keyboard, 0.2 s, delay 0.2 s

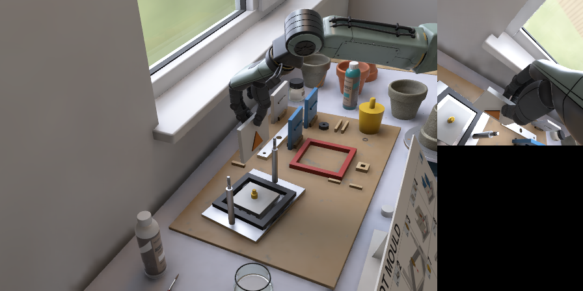R 41 515 896, 4 99 11, -79 -3 61, 6, tips 20 43 148, 31 68 149, 8 68 149, -14 52 68. Camera 1478, -4 55 84, 100 7 0

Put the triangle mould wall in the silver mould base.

> a15 f26 s15 e1 x6
